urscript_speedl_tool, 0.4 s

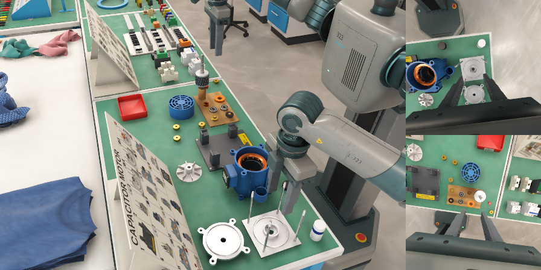R 50 568 1132, 0 100 0, -32 0 95, 46. L 189 647 509, 0 100 0, 35 0 -94, 60. Base. Camera 1621, 0 66 75, 100 0 0

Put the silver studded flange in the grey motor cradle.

speedl(in_tool([0.000, 0.000, 0.000, 0.00, 0.00, 0.00]), a=5) # right
rq_move(163) # right
speedl(in_tool([-0.001, 0.000, 0.181, 0.00, 0.00, 0.01]), a=5) # left
rq_move(135) # left
set_base([0.000, 0.000, 0.000])
